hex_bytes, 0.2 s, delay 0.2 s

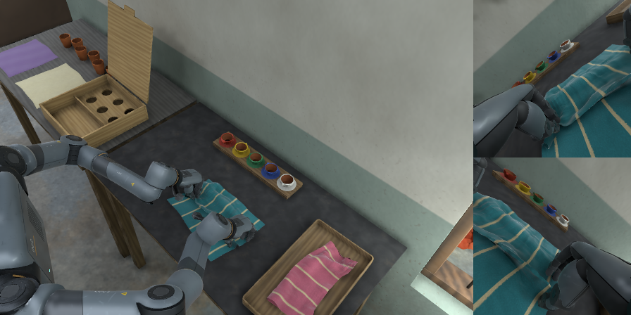R 8 1128 694, 2 100 2, 73 -3 68, 33, tips 15 10 124, 25 59 125, 6 59 125, -14 64 121. L -143 1120 864, 4 100 3, -73 5 -68, 0, tips 15 -37 124, 23 -47 124, 6 -47 124, -13 -47 121. Base. Camera 1945, 0 73 68, 100 0 0

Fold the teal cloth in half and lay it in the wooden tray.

804820808800800800E2F8008008007FF7CA8028007D98008037DA800800800800800800800FFF800800800800800800800800800800800800800800800
